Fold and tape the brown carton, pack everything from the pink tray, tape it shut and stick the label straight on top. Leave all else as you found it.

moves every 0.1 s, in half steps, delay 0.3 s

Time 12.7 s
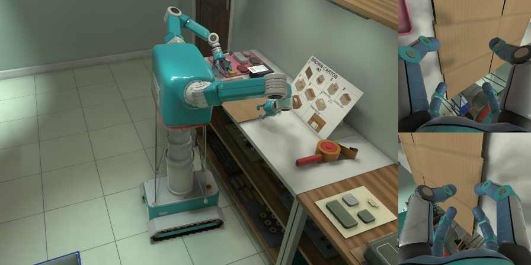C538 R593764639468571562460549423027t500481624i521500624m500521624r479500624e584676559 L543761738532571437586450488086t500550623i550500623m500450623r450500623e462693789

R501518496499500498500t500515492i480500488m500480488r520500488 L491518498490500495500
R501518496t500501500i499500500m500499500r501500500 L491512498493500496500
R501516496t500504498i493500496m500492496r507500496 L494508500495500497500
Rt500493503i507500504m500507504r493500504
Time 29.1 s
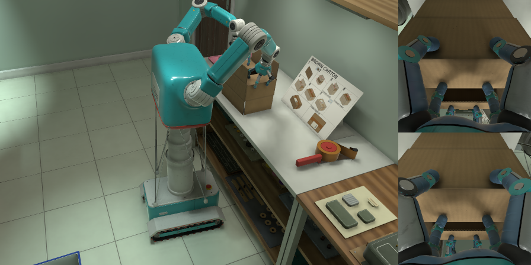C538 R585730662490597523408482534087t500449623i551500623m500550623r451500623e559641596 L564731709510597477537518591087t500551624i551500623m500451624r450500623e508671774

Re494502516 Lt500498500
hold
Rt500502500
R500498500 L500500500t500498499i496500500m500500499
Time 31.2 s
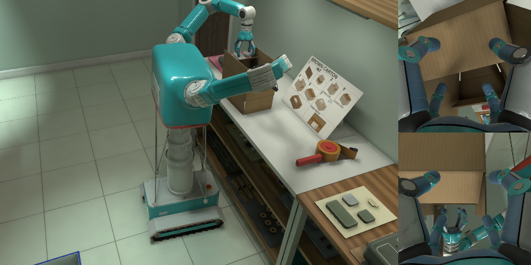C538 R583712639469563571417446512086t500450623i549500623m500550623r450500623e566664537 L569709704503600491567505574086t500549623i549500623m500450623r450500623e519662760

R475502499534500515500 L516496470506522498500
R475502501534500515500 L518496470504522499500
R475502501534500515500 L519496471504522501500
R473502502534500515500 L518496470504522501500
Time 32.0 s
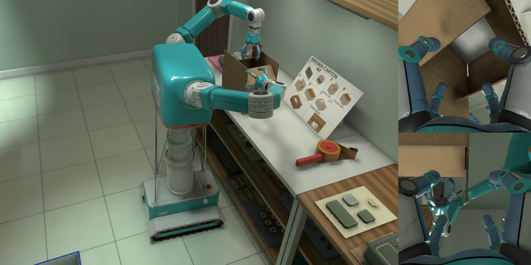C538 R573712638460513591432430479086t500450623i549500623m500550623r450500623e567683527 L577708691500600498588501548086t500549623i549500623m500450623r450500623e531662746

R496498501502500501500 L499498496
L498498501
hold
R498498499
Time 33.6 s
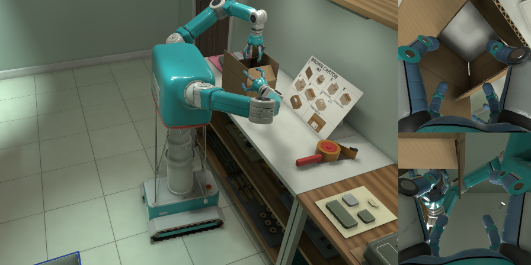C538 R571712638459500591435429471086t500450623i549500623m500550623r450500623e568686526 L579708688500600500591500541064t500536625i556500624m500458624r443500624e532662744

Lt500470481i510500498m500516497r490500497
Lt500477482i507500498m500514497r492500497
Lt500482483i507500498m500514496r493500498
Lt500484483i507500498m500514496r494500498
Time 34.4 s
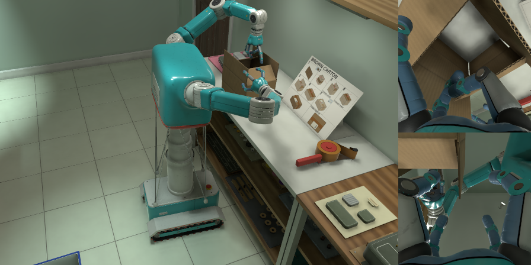C538 R571712638459500591435429471086t500450623i549500623m500550623r450500623e568686526 L579708688500600500591500541000t500479591i584500617m500491618r416500616e532662744

Rt500512500i488500500m500488500r512500500 L498508501m500513493
Ri488500500m500488500r512500500 L498518499
R498496501t500511500i488500500m500488500r512500500 L498528501
R497496503t500512500i488500500m500488500r512500500 L498534499
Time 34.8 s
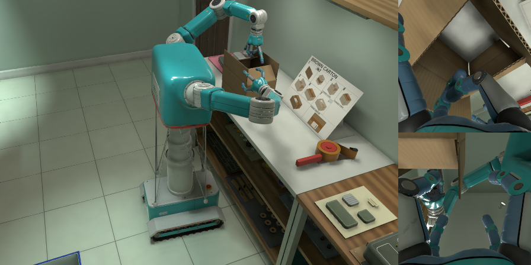C538 R571712638459500591435429471078t500455623i546500623m500546623r454500623e568686526 L579709688500600500591500541000t500479589i589500613m500494617r411500614e532662744

R495498506t500512500i488500500m500488500r512500500 L498534501
Rt500504499i494500499m500494499r506500499 L500536500
R497498503t500516494i477500491m500477491r523500492 L500536500
R495496506t500502500i498500500m500498500r503500500 L498536499e505510503
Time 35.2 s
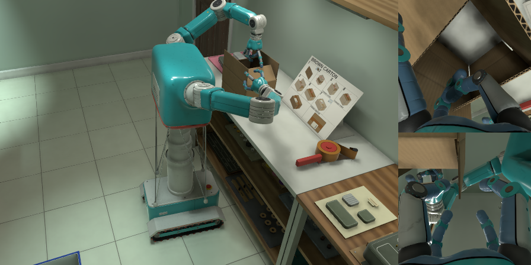C538 R570712639459500591435429471048t500470623i531500623m500531623r468500623e568686527 L579716688500600500591500541000t500479589i590500613m500495617r411500613e533665745

R493496511t500511497i485500495m500485495r515500495 L498534499
R492498515t500495503i507500504m500507504r493500504 L498536501r501500501
R490498522 L498538501r502500502
R487498527r492500503 L498538501i495500503r504500504
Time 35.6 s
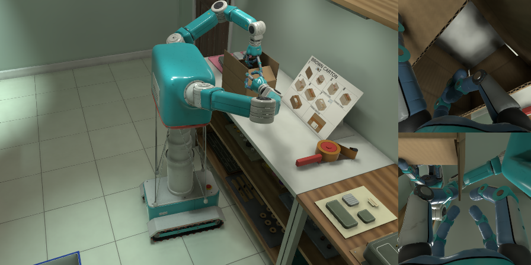C538 R569712641459500591435429471024t500480621i517500620m500518620r482500620e569686528 L579725688500600500591500541000t500479589i591500612m500495617r409500612e535668746

R485498527m500504501 L498534501i492500506r507500506
R487498527t500499500i502500500 L498528501i489500508r510500508
R490498522 L498518501i487500508r512500508
R492496515 Li486500509r508500505
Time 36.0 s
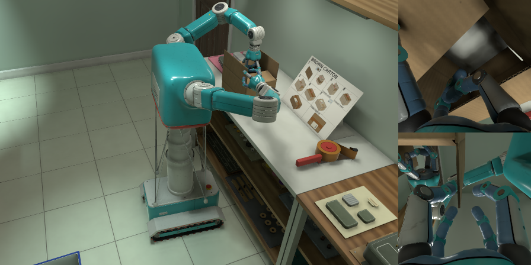C538 R567712647459500591435429471037t500475623i525500623m500525623r475500623e573687531 L579731688500600500591500541000t500479589i592500612m500495617r408500612e536671747

hold
R499498502
hold
hold
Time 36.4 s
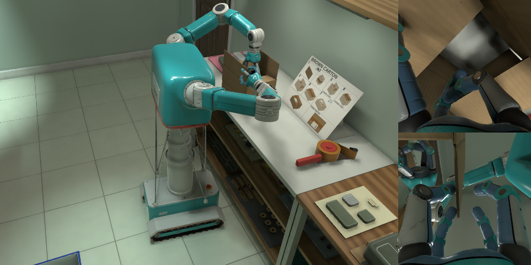C538 R566712649459500591435429471038t500474623i526500623m500525623r475500623e575688533 L579732689500600500591500541000t500479589i590500613m500495617r410500613e536671747

hold
Rt500504500i496500500m500496500r504500500 L499506498
Rt500505500i495500500m500495500r505500500
Rt500505500m500495500r505500500
Rt500505500i495500500m500495500r505500500
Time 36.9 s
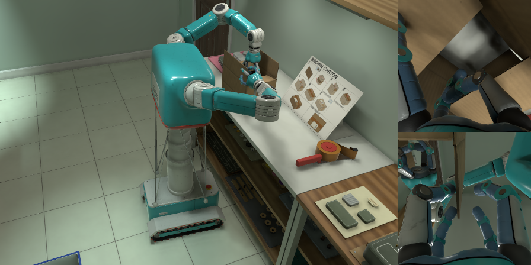C538 R566712650459500591435429471038t500474623i526500623m500525623r475500623e575688533 L579732688500600500591500541000t500479589i588500615m500495617r409500613e536671747

Ri495500500m500495500r505500500
Rt500500499i495500500m500495500r506500500
Ri495500500m500494500r506500500
Rt500499500i495500500m500494500r501500500
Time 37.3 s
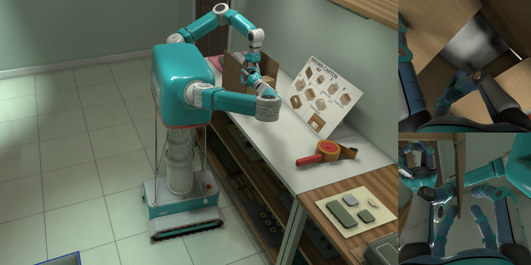C538 R566712650459500591435429471026t500480624i520500623m500520623r480500623e575688533 L579732688500600500591500541000t500479589i588500615m500495617r410500613e536671747

Ri495500500m500494500r500500499
Ri495500500m500494500
Ri495500500m500494499
Ri494500500m500494500
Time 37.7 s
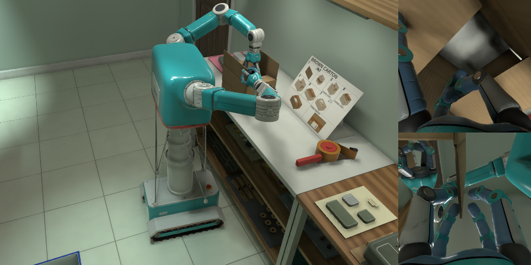C538 R566712650459500591435429471021t500479623i515500623m500513624r482500624e575688533 L579732688500600500591500541000t500479589i588500615m500495617r410500613e536671747

Ri494500500m500494500
Ri494500500m500495500
Rt500507497i490500494m500490494r509500496
Rt500520489i473500478m500473478r528500483
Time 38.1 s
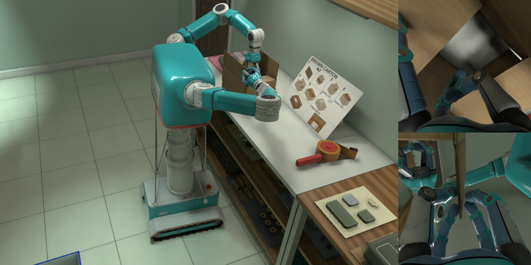C538 R566712650459500591435429471014t500479623i509500624m500507624r481500623e575688533 L579732688500600500591500541000t500479589i588500615m500495617r410500613e536671747

Rt500529480i462500460m500463459r539500467
Rt500521486i466500468m500466467r530500476
R499498498499500502500t500520486i465500464m500464462r531500473
R509498502494500514500t500522483i463500459m500461456r534500468
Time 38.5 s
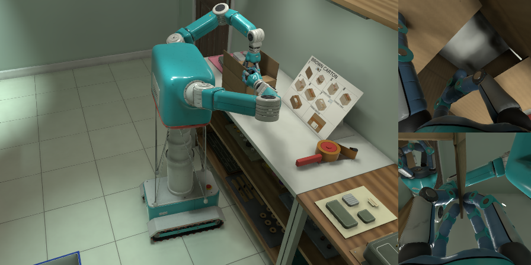C538 R566712650459500591435429471004t500488620i505500622m500505623r489500620e575688534 L579732688500600500591500541000t500479589i587500615m500495617r410500613e536671747

R516500506488500529500t500524481i462500456m500460453r535500465
R521502506484502536500
R523504508482502537500t500523482
R523508508482502537500e508486519
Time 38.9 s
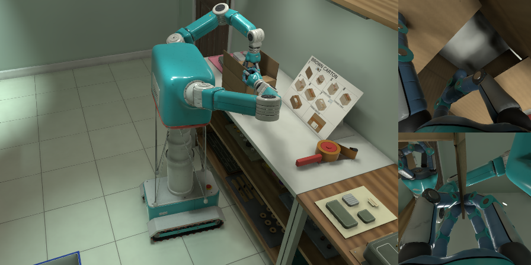C538 R567712651458500591443422474003t500489619i505500622m500505623r489500620e576687535 L579732688500600500591500541000t500479589i587500615m500495617r410500613e536671747

R523510508482502537500
R523512508482502537500
R523516508482502537500m500460451r534500466
R523518506482504537500
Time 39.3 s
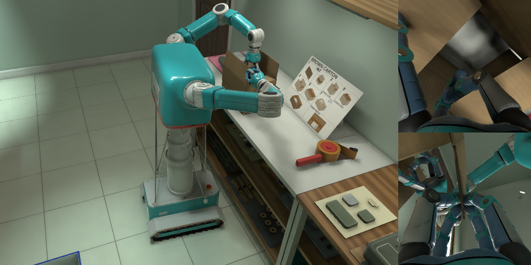C538 R571713652458499591463409482003t500489619i504500622m500505623r490500620e578685539 L579732688500600500591500541000t500479589i587500616m500495617r410500613e536672747

R520520504481504535500 L500502500
R513516500486502523500 L502480501
L505454503
Rt500522483m500460453 L507432502i509500493r499500499
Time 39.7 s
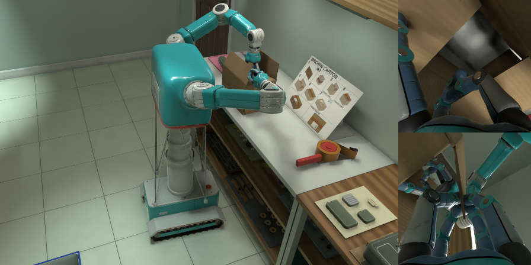C538 R575715654458499591491401495003t500489619i505500622m500505623r490500620e580684543 L579732688500600500591500541000t500479589i586500616m500495617r410500613e536672747

R501508498496502501500 L507416502i512500491r497500497
R504510499494502508500 L505406503i511500493r496500497
R506514500491502513500 L502412501i502500498
R506514498493502511500 L502446499
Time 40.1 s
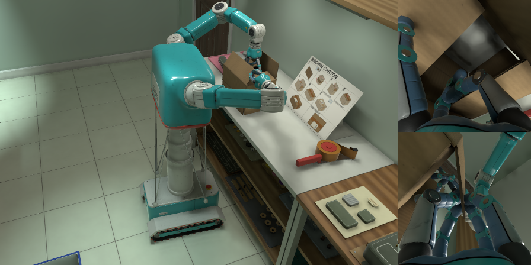C538 R576715655458499591495400497003t500489619i505500622m500505623r490500620e580684543 L580719689500600500591500541000t500479589i588500614m500495617r412500615e534667745

R503510497 Li497500502
hold
R500498500500500500500 L500498500
hold
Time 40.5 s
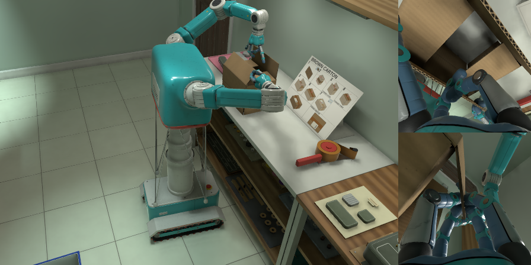C538 R577716655459498591502400499002t500489619i505500622m500505623r490500620e581685544 L581707689500600500591500541000t500479589i590500613m500495617r410500613e533662743

hold
hold
hold
R506514500489502512500 L501480496
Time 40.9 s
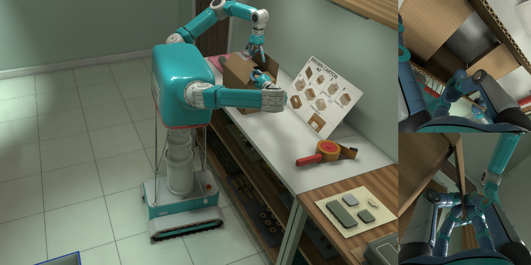C538 R577716655458498591502400498003t500489619i505500622m500505623r490500620e581685544 L581707689500600500591500541000t500479589i590500613m500495617r410500613e533662743

R513524502482504524500t500521484m500460451r534501467 L502464493
R515528502481504529500 L503472495
R513526500483502528500
R508520500489500518500
hold
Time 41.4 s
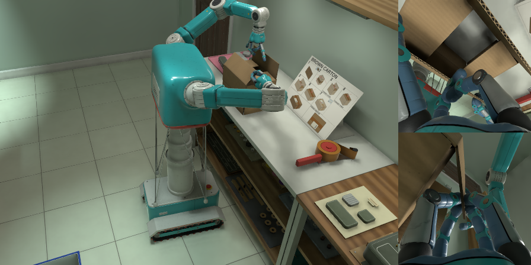C538 R579719656459499591516402506002t500490619i505500622m500505623r490500620e581685546 L581703689500600500591500541000t500479589i590500613m500495617r410500613e533661741

Rt500520485i462500455m500460450r534501468
hold
Lt500506509i474500511m500497501r527500511
L505496496500490500500t500531528i453500510m500463506r547500510
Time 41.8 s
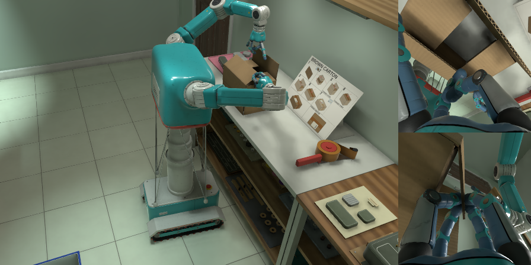C538 R580720656459499591525404510002t500490619i505500622m500505623r490500620e582685547 L582703689500600500591500541000t500479589i590500613m500495617r410500613e533661741

R501508498497502497500 L512496492500480500500t500559533i466500507m500455506r534500507
Rt500519486i462500454m500459449r534501469 L518496490500470500500t500564524m500461503
L522496489500464500500t500540509i498500499
L524496489500464500500t500521500m500491499
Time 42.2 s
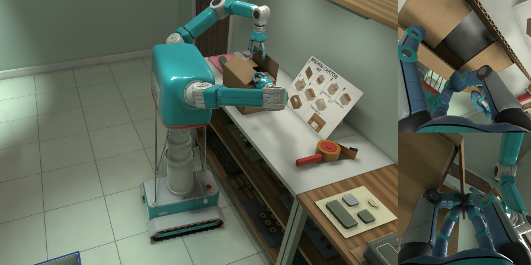C538 R580720656459499591525404510002t500490619i505500622m500505623r490500620e582685547 L584703688500600500586500550043t500519620i552500624m500463624r448500623e533661740

Ri461500453m500459448r534501469 L524496489500464500500
Rt500519487r534501469 L522496489500462500500t500505499
Ri461500452r534501469 L522498489500462500500
Rm500459447r534501469 L524496491500464500500
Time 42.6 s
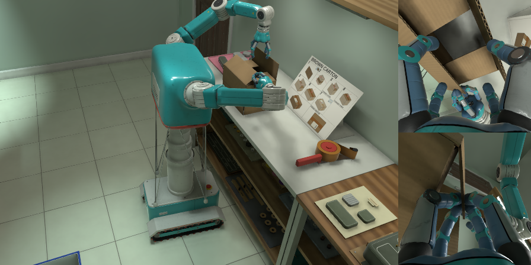C538 R580720656460499591525404510002t500490619i505500622m500505623r490500620e582685547 L589702686500600500569500572088t500550623i551500623m500449623r449500623e535660734

Rr534501470 L524498491500464500500
Rr533501470 L520508490502464499500
Ri461500451r533501470 L518520490501468498500
Rm500459446r533501470 L511530495499482498500
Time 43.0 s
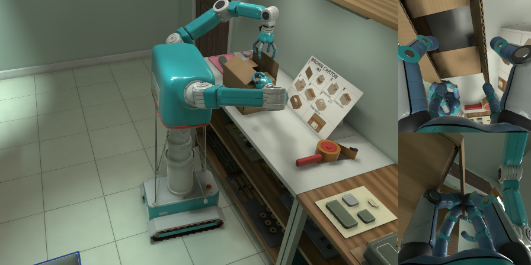C538 R580720656460499591525404510002t500490620i505500622m500505623r490500620e582685547 L594702684500600500546500589089t500551623i551500623m500449623r449500623e537661728

Rt500518487r533502470 L501534498
Rr533502470 L490522495
Ri461500450r533502470 L481506491
Rr533502471 L473500487500500500500
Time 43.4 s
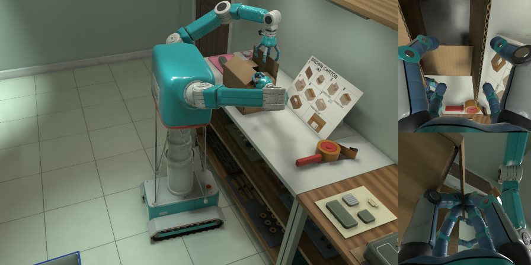C538 R580720656460499591525404510002t500490620i505500622m500505623r489500620e582685547 L596709682500600500536500593089t500551623i551500623m500449623r449500623e539663727

Rt499518488m500459445r533502471 L468502485
Rr533502471 L468504485
Rt500523481i462500456m500460453r535500465 L468508485
L468514483
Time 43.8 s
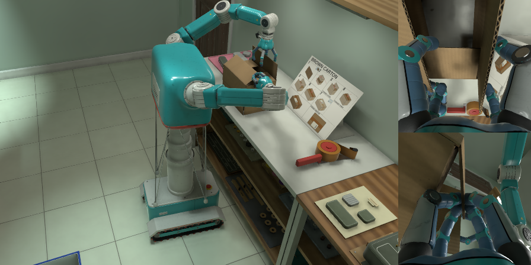C538 R580720656459499591525404511002t500490620i505500622m500505623r489500620e582685547 L591710680501600500536500593090t500552623i551500623m500449623r448500623e538662730

L468518483r502500501
L472520483t500498501
L475522487t500497501
L479522487r503500501
